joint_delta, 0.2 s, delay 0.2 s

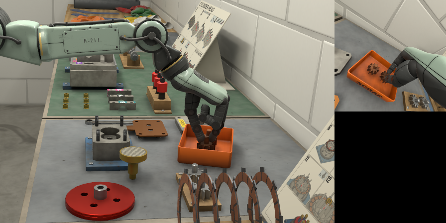R joints -25 23 73 -10 -56 15, 702 271 56, 7 1 -100, 98 20 7, 0, tips 19 42 149, 22 68 150, 8 54 75, -14 52 67. Torso joints 771. Camera 911 -761 452, -27 91 -31, 95 30 5

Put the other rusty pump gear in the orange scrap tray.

R500499496499506501500t502512496i502489496m500500500r500500500
